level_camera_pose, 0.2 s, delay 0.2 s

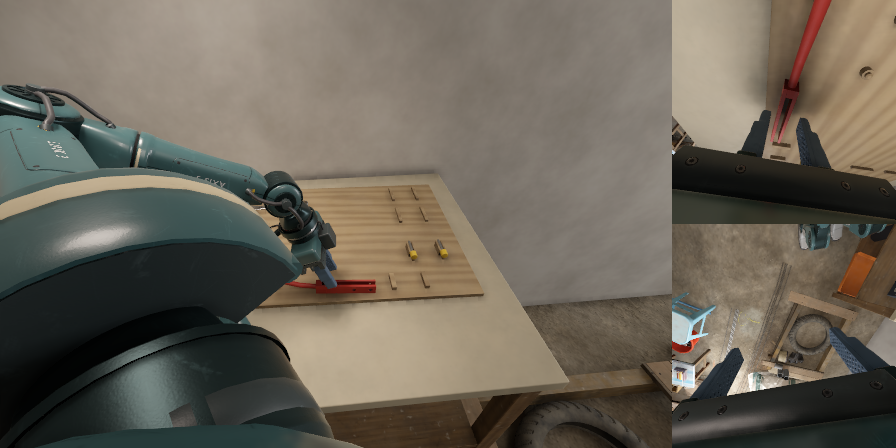R 489 188 -205, 0 100 0, -58 0 81, 110. L -12 495 435, 37 93 0, 0 0 100, 34. Base. Head 54 40. Camera 556, 0 64 76, 100 0 0
R622547199500600500442500581110 L497624359537593500500500600034 B500500500 E500500

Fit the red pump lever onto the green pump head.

L497632359537593501499500600034
